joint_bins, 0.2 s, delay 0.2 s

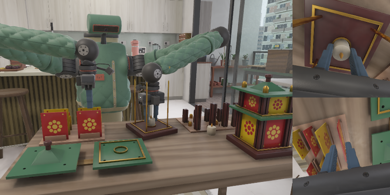R joints 115 41 -107 117 -74 81 -15, 664 -108 908, 0 0 -100, 100 -6 0, 20. L joints 118 43 -122 123 102 -70 86, 636 154 816, -1 -1 -100, -24 97 0, 35. Torso joints 459. Camera 1490 -108 1115, -94 26 -22, 27 96 1

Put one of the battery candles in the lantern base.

128 128 128 128 128 128 128 46 128 128 128 128 128 128 128 107 128
